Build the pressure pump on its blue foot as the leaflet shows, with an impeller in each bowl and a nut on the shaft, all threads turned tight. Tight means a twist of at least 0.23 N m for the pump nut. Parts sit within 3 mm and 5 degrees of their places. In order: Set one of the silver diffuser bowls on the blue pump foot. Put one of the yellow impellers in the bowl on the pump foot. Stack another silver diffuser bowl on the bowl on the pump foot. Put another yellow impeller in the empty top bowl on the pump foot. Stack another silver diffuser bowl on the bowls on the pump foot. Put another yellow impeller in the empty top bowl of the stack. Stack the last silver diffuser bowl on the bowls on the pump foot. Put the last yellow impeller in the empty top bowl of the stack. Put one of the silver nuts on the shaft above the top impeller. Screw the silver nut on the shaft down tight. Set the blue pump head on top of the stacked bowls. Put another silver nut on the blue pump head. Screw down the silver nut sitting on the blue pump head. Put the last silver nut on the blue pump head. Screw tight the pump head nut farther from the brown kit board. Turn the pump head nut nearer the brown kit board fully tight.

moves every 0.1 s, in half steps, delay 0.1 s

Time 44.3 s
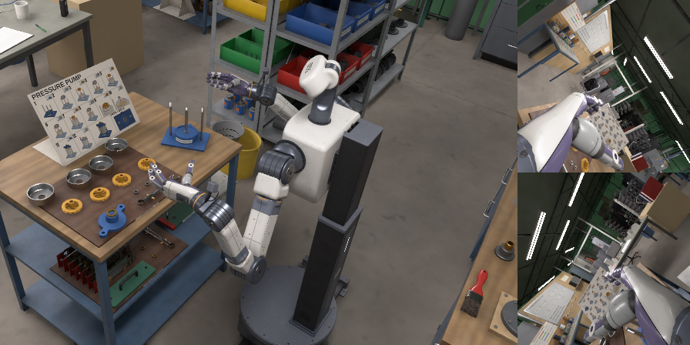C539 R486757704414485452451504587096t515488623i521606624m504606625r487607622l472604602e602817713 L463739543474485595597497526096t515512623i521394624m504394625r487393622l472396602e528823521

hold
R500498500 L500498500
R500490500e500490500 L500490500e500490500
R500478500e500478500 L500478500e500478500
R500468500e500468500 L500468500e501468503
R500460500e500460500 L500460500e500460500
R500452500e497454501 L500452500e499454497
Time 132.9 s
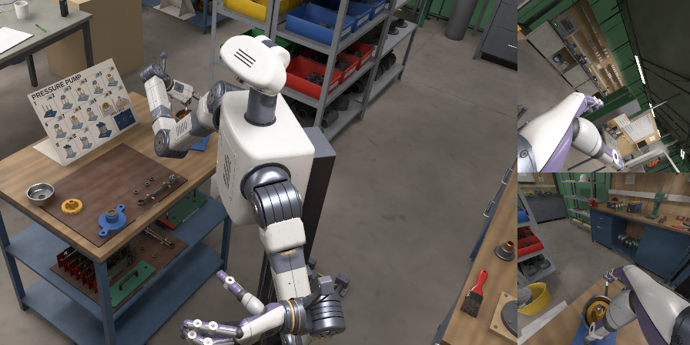C539 R456775693504583555599502490091t515494624i524599626m506599626r490540566l479540559e455760596 L499681382410485540541498591096t515512623i521394624m504394625r487393622l472396602e557765419

R425518435499468504500t500511500i500489500m500488500
R415520425499464504500t500512500i500489500m500488500e507526427
R413520425499462504500t500512500i500490500m500488500
R415522427501462504500t500511500i500489500m500488500
R415522427501462504500t500510500i500488500m500488500
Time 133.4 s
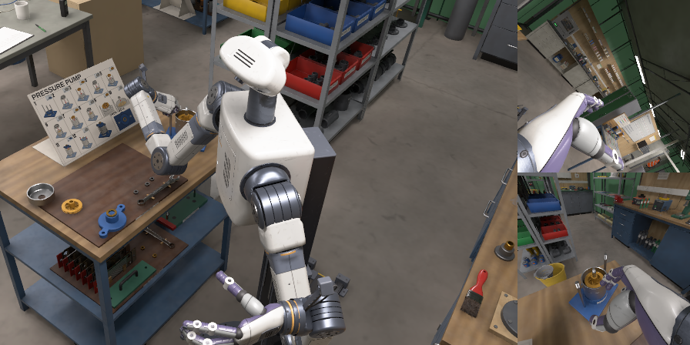C539 R435779676486584553598505519055t515512625i524582626m506581625r490540566l479540559e455765579 L499681382410485540541497591096t515512623i521394624m504394625r487393622l472396602e557765419

R413522427499462504500t500509500i500489500m500495500
R413520427499462504500t500504500m500495500
R413520427498464506500t500503500
R415522427498464506500t500500499m500499500e514506458
R414522429499462504500t500507499i500496499m500496499r500500499l500500499
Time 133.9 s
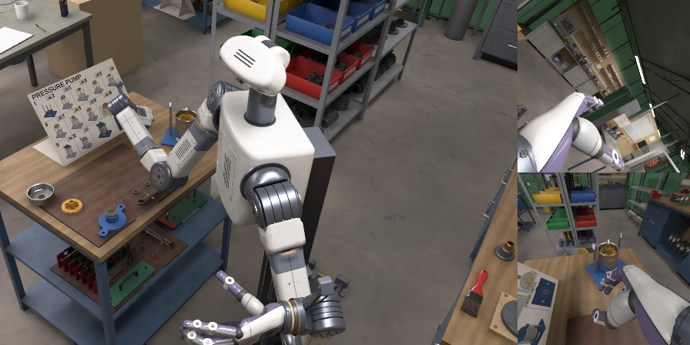C539 R411785657466583544586509550034t515521625i524570626m506571626r490540566l479540559e457767564 L499681382410485540541497591096t515512623i521394624m504394625r487393622l472396602e557765419

R416522430499462504500t500502500i500500499m500499500r500501500l500499500
R412520429497462503500t500505499i500498499m500497499
R412520429497462503500t500499500i500502500m500501500r500500501l500500501
R410520428497462503500e503500486
R412520429497464503500t500498501e511508512
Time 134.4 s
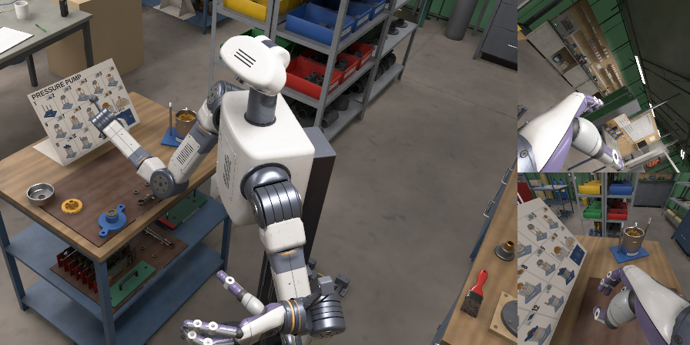C539 R388790638451583529565512575028t515525624i524568625m506569625r490540566l478539560e459768556 L499681382410485540541497591096t515512623i521394624m504394625r487393622l472396602e557765419

R411520431497462503500e515512539
R413522431497462503500e513512557
R411522431494462504500e506506565
R413522431495462503500e495498566
R413520431495462503500e484488562
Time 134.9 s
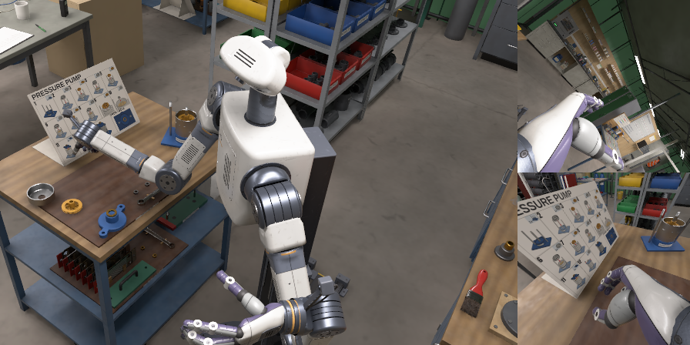C539 R365795620443582509537516592031t515524625i524569625m506570625r490540566l478539560e461769565 L499681382410484540541497591096t515512623i521394624m504394625r487393622l472396602e557765419

R413522431495462503500e472482539
R416530436495462503500e465478516
R425542441495464503500e465480503
R439548455495470503500
R453548465497474501500
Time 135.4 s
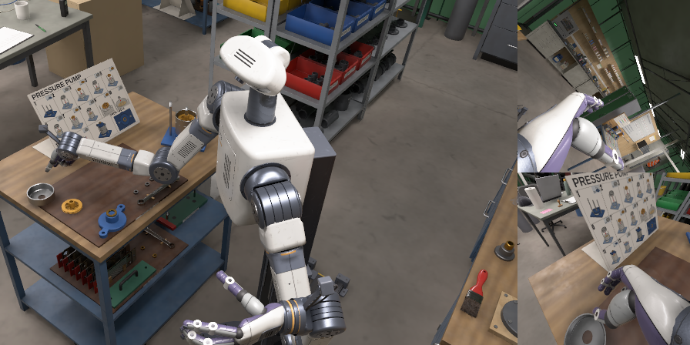C539 R344804602442581488506519598031t515524625i524569625m506570625r490540566l478539560e454765573 L499681382410485540541497591096t515512623i521394624m504394625r487393622l472396602e557765419

R471534480497482501500
R487516494
R496502501
hold
hold
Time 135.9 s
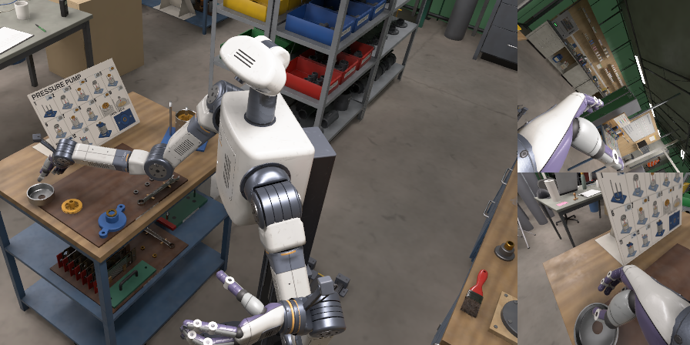C539 R339810598444580481496521598031t515524625i524569625m506570625r490540566l478539560e450762573 L499681382410485540541497591096t515512623i521394624m504394625r487393622l472396602e557765418

R500516500t500506500i500496500m500496500
R501534498
R501546498t500506500m500496500
R501544498t500505500i500496500m500496500
R502536501t500504500i500496500m500496500
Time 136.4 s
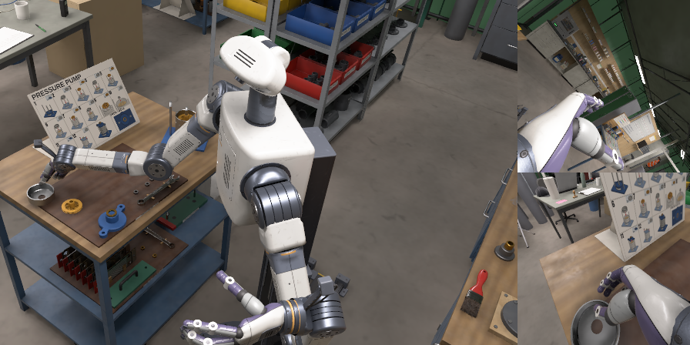C539 R339816598444580481496521598021t515530625i524565625m506566625r490540566l478539560e449762573 L499681382410485540541497591096t515512623i521394624m504394625r487393622l472396602e557765418

R502528501t500505500m500496500
R500516500t500505500i500496500m500496500
Rt500505500i500496500m500496500
Rt500505500i500496500m500496500
Rt500505500i500496500m500496500
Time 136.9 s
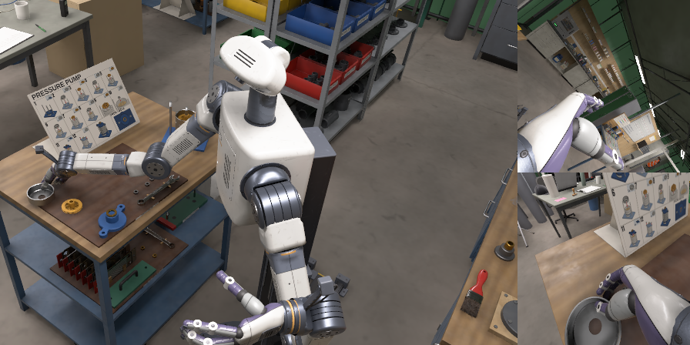C539 R339821598444580481496521598008t515537625i524559625m506560625r490540566l478539560e448761573 L499681382410485540541497591096t515512623i521394624m504394625r487393622l472396602e557765418

Rt500505500i500496500m500496500
Rt500500499i500496500m500495500
Rt500499499i500495500m500495500
Ri500495500m501500500
Rt500509498i499498499m500498498r500500499
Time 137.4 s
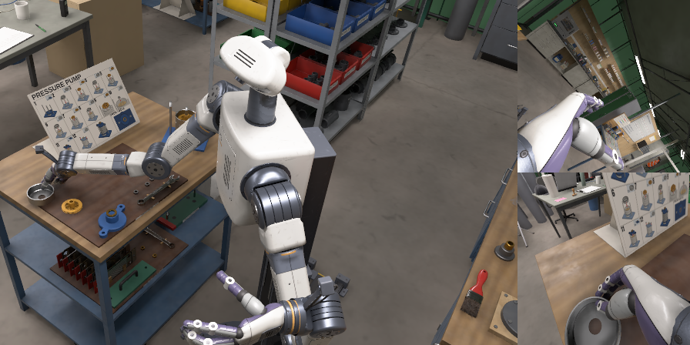C539 R339821598444580481496521598002t515537624i524553625m506555626r490540566l478539560e448761573 L499681382410485540541497591096t515512623i521394624m504394625r487393622l472396602e557765418

Rt502522493i498494497m500493496r500500497l501500498
Rt504532486i497490494m499487493
Rt504532484i497487493m499486492r500500497l501500497
Ri497486493m498485492r500500497l501500497
Rr500500497
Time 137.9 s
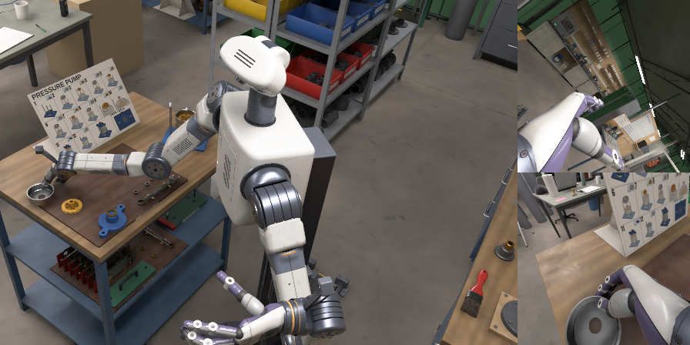C539 R339821598444580481496521598000t515542624i524553624m509555625r490540563l479539557e448761573 L499681382410485540541497591096t515512623i521394624m504394625r487393622l472396602e557765418

Ri496487494r500500497l500500498
R499498502r500500497l500500498
hold
Rr500501497l500501498
hold
hold
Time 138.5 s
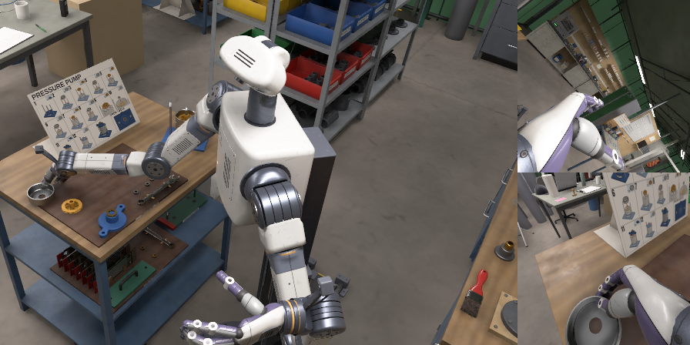C539 R339821598444580481496520598000t515542624i523553625m508555625r491540558l479540553e448761573 L499681382410485540541497591096t515512623i521394624m504394625r487393622l472396602e557765418

R500474500t505531485r499501499l500501498
R500446500
R501420503
R512410508t506531484m497484491r500501499l500501499
R532416530
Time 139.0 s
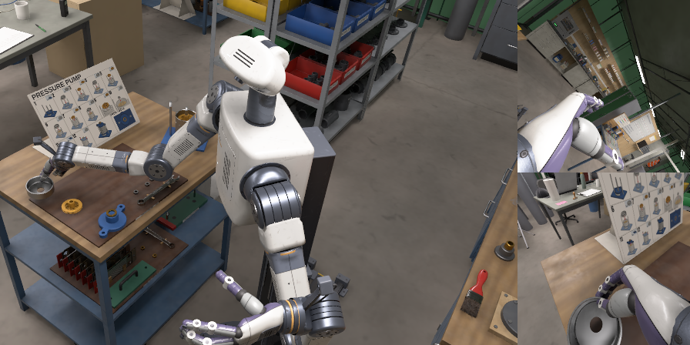C539 R339810599444580481496520598000t514542624i523552624m508555625r490541557l478541551e450762573 L498681382410485540541497591096t515512623i521394624m504394625r487393622l472396602e557765418

R555432550e547526535
R570450568498498499500t506531484i497488495m495483491r500501499
R577458574
R579464579498498499500t507531484m495482490
R580464577
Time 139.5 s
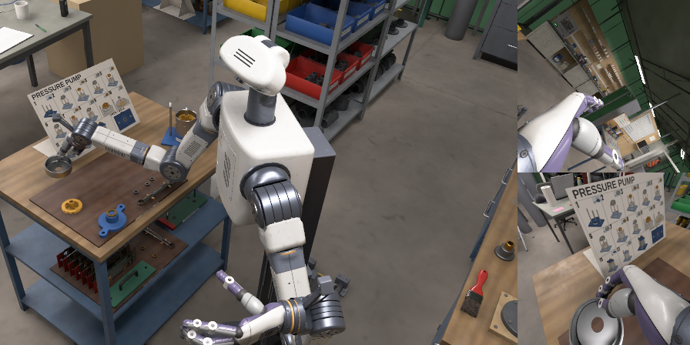C539 R354795613444580480495521598000t514542624i522552625m510555625r490543556l478542551e462768580 L499681382410485540541497591096t515512623i521394624m504394625r487393622l472396602e557765419

R580464575498498499500
R580462575e559506551
R580464575498498499500t508531484m498483491
R579464575
R579464575498498499500
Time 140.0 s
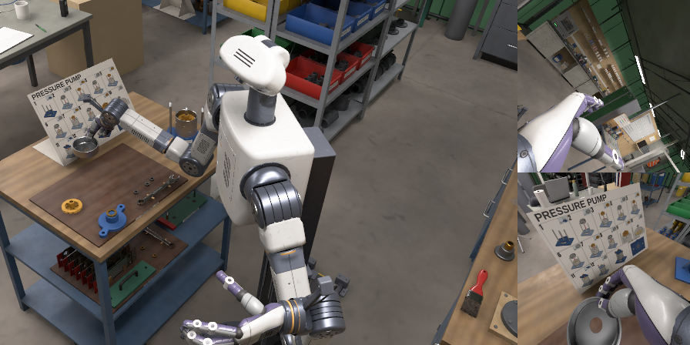C539 R375787632444580479494522597000t514542624i522552625m506555625r490543556l478542551e477771592 L499681382410485540541497591096t515512623i521394624m504394625r487393622l472396602e557765419

R579462575
R579464575499498497500
R579464575e551488544
R580464577e551486544
R580464575500498500500
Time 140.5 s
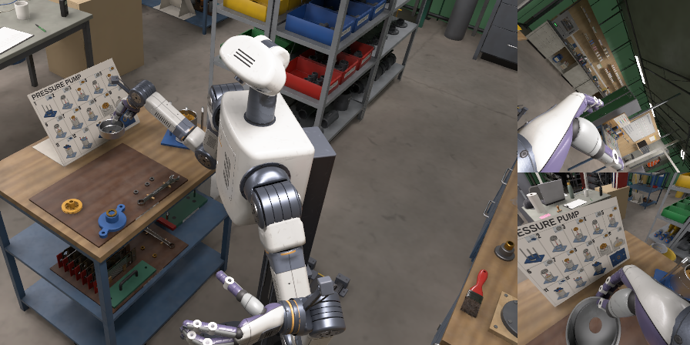C539 R395778651446581478493522597000t514542624i522553625m506555625r490543556l478542551e490770602 L499681382410485540541497591096t515512623i521394624m504394625r487393622l472396602e557765419

R580464575
R579464575498498499500
R579466575
R580468575499498497500
R582476576
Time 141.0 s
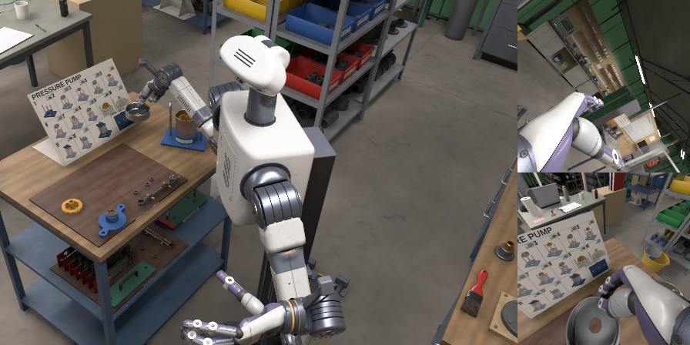C539 R416769670446581476491522597000t514542624i522553625m506555625r490543556l478542551e501766611 L499681382410485540541497591096t515512623i521394624m504394625r487393622l472396602e557765419

R584484578e536476531
R582494578498500499500e537476527
R584500578
R582502578498498499500
R582504578
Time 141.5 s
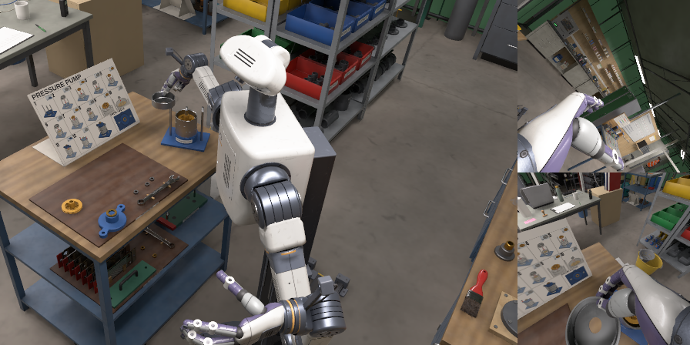C539 R438767690447581475490523597000t514542624i522553625m506555625r490543556l478542551e510760618 L499681382410485540541497591096t515512623i521394624m504394625r487393622l472396602e557765419

R579510575
R571516566501500498500
R553528549
R532534530
R515526513
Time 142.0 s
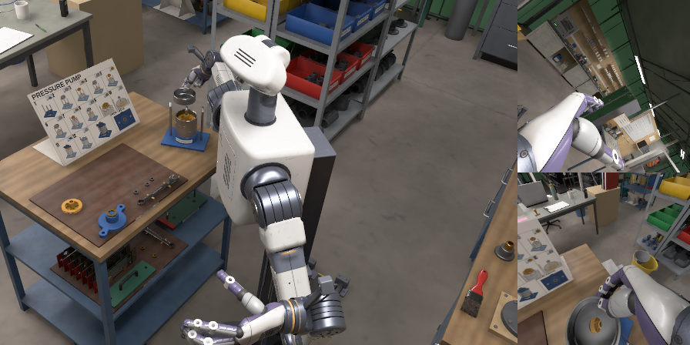C539 R455772706448581474489524597000t514542624i522553625m506555625r490543556l478542551e515754623 L499681382410485540541498591096t515512623i521394624m504394625r487393622l472396602e557765419

hold
hold
hold
hold
hold
hold
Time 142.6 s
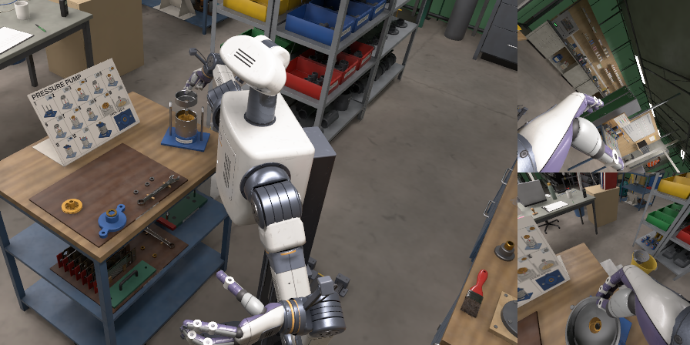C539 R456774707448581475490523597000t515541624i522553625m506555625r490543556l478542551e515754623 L499681382410485540541497591096t515512623i521394624m504394625r487393622l472396602e557765419

R501498498
hold
hold
R503498499
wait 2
R503516499497500503500
R505534497494500504500
R507550498
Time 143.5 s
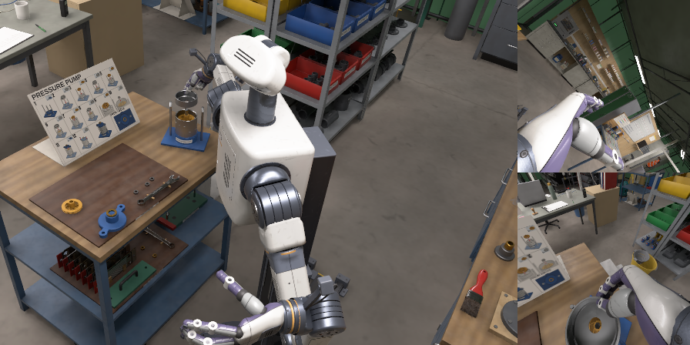C539 R456775707447581474489524597000t515541624i522553625m506554625r490543556l478542551e515755623 L499681382410485540541497591096t515512623i521394624m504394625r487393622l472396602e557765419

R503554499
R501550498
R500536500i499488494m499484491
R500518500
Rt506531484i499489495
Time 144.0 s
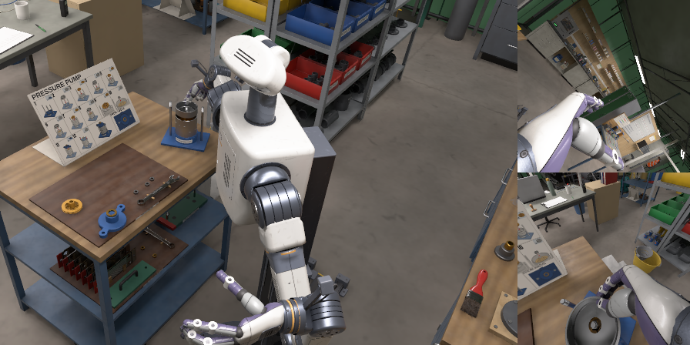C539 R457788707446580473489525596000t515541624i522552625m506554625r490543556l478542551e514758620 L499681382410485540541497591096t515512623i521394624m504394625r487393622l472396602e557765419

Ri498491496
hold
Ri498492497
R500500500
R500504500501500496500
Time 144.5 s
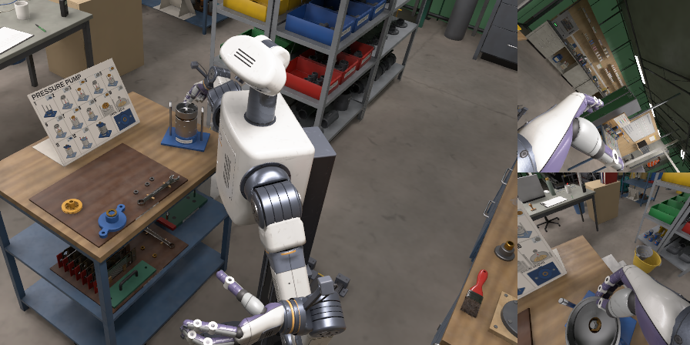C539 R457789707446580473489525596000t515542624i524552625m506555625r490543556l478542551e514758620 L499681382410485540541497591096t515512623i521394624m504394625r487393622l472396602e557765419

R500506500
R500508500
R500506500
hold
hold
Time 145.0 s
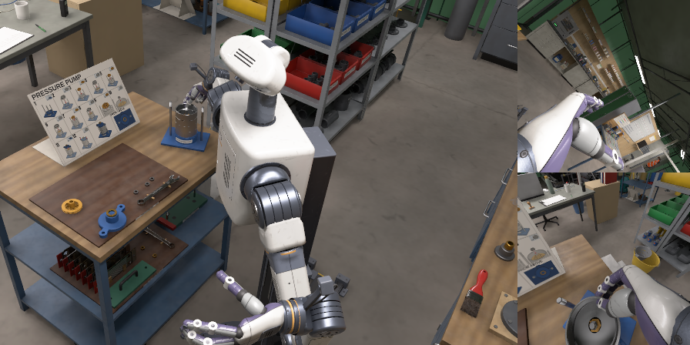C539 R456791707448581474489524596000t515542624i525552625m506555625r490543556l478542551e514758619 L499681382410485540541497591096t515512623i521394624m504394625r487393622l472396602e557765419

hold
R501500498501500498500t503517493i498496498m499491495
Rt499500500i500499500m500499500
Rt500498500i500502500m500502500
Rt500496500i501504500m500504500
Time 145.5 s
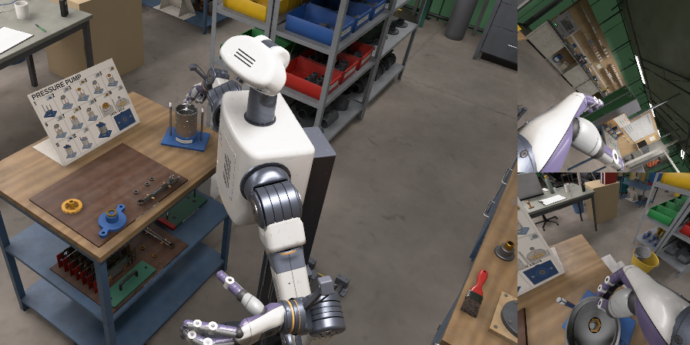C539 R457791707448582474490524597000t515540625i525553625m506555625r490543556l478542551e514758619 L499681382410485540541497591096t515512623i521394624m504394625r487393622l472396602e557765419

Rt501492499i500508500m500508500r500499502l500499501
Rt501492499i500508500m500507500r500498506l501497503
Rt500495500i499504500m500502500r500499505l500499504
Rt500499500r500499503l501498504
R500490500r500499505l501499506
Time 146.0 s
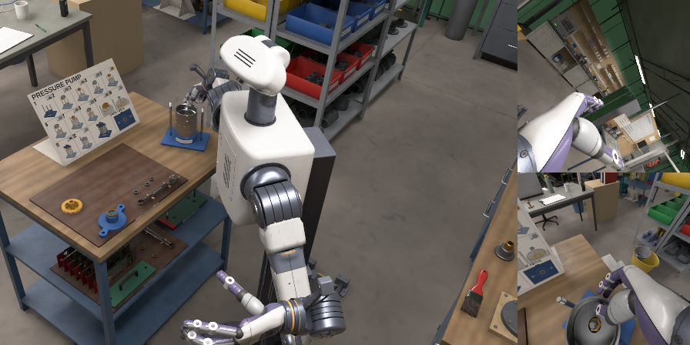C539 R457791707448581474490524596015t515532624i524561625m506562625r490541560l478540554e514758619 L499681382410485540541497591096t515512623i521394624m504394625r487393622l472396602e557765419

R500474500t500501500r500499505
R500454500
R500438500
R500434500r500500501
R500442500
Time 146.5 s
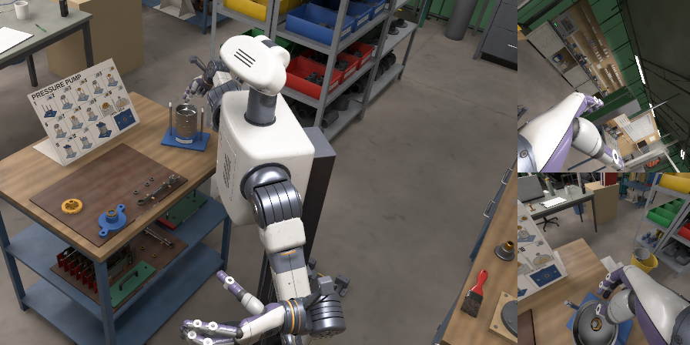C539 R457781707448582474490524597013t515533624i524560625m506561625r490540565l479539559e515757621 L499681382410485540541497591096t515512623i521394624m504394625r487393622l472396602e557765419

R500464500
R500484500
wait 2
Ri500501501
Rt500495501i500507502m500497498
Rt499482503i498521504m499486486
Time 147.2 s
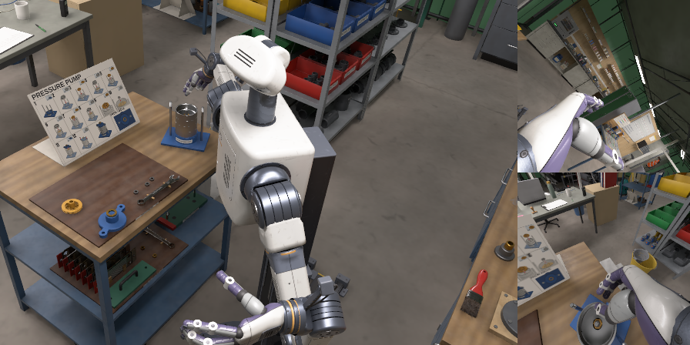C539 R457774707448581474490524596013t515533624i524561625m506561625r490540566l479539559e516754623 L499681382410485540541497591096t515512623i521394624m504394625r487393622l472396602e557765419

Rt500466501i495534501m499482468
Rt500462498i495535498m500488458
Rt501471496i493525495m501497466
Ri495513496m501501481
Rm501500492
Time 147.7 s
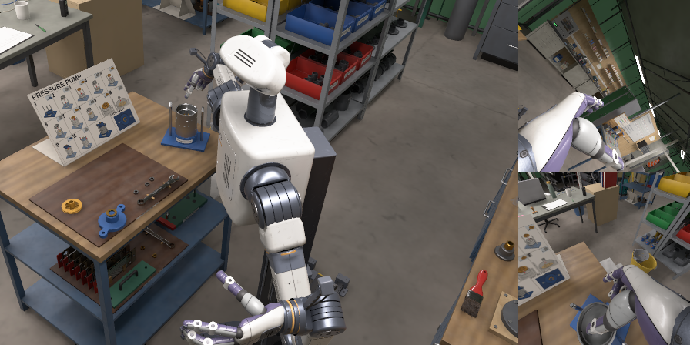C539 R457774707448581474490524596063t515494625i519601626m506544582r490540566l479539559e516754623 L499681382410485540541497591096t515512623i521394624m504394625r487393622l472396602e557765419

Rm500499497
hold
hold
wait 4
R484500478502496501500t500504501i500498501
R466500451t500517501i500488501
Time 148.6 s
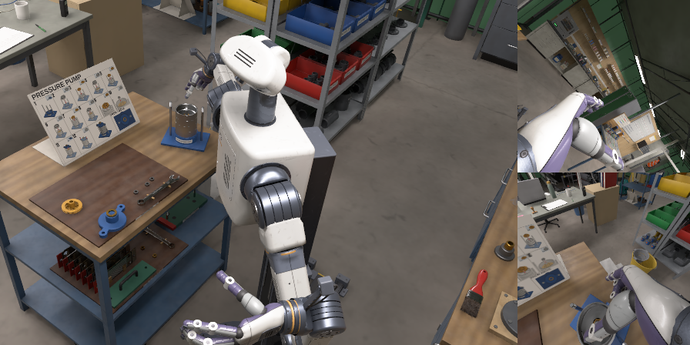C539 R457774707448581474490524596071t515488623i515604624m506543574r490540566l479539559e516754623 L499681382410485540541497591096t515512623i521394624m504394625r487393622l472396602e557765419

R451500425503494503500
R443498412503492503500t500514500i500488500
R439500406504490501500t500513500i500489500
R437500405504490501500t500508500i500488500
R436502407504490501500t500508500i500489500
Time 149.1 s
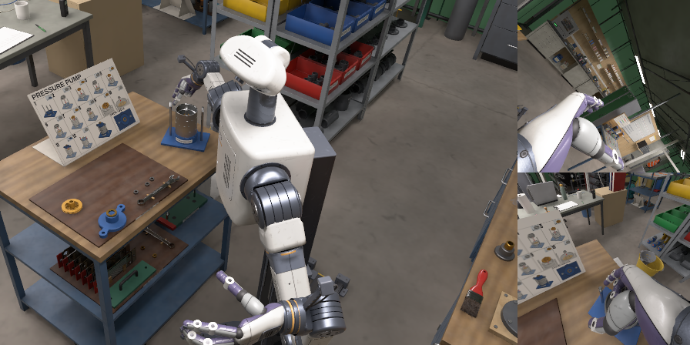C539 R444774689449582474484521596044t515507624i515588625m506543574r490540566l479539559e515762613 L499681382410485540541497591096t515512623i521394624m504394625r487393622l472396602e557765419

R436502407503492503500t500505500i500496500
R438504408503492503500i500497500
R439506406503490503500t500506499i500493499m500500499r500500499
R439510406503490503500t500501500i500498500m501500500r500501500
R437514405504490501500t500509499i500490499m500500499r500500499l500500499
